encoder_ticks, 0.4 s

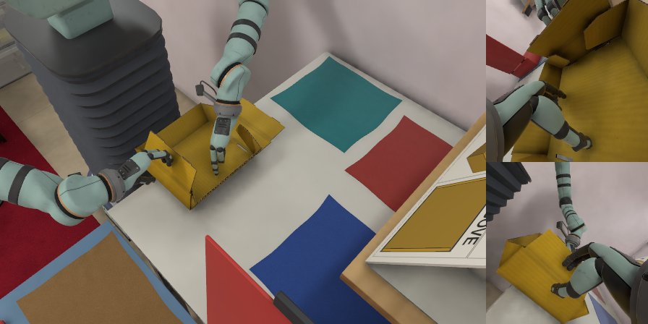R joints 43 52 -62 81 -49 57 64, 440 -130 82, 0 53 -85, 2 85 53, 37, tips 13 14 105, 18 63 105, 3 65 106. L joints 51 33 -70 85 63 -46 22, 470 23 12, 0 -1 -100, -57 82 -1, 57, tips 14 9 102, 13 -85 105, 5 -37 63. Torso joints 313. Base. Camera 915 -333 780, -42 41 -81, 71 71 -1
2542,2644,1338,2965,1492,2700,2780,37,13,14,105,18,63,105,3,65,106,2629,2418,1254,3016,2765,1525,2299,57,14,9,102,13,-85,105,5,-37,63,313,0,0,2048

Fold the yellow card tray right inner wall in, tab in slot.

2549,2615,1321,2947,1479,2678,2792,36,13,15,105,18,63,105,3,64,106,2626,2412,1250,3003,2765,1528,2294,42,16,6,102,14,-74,107,5,-37,63,312,0,0,2048
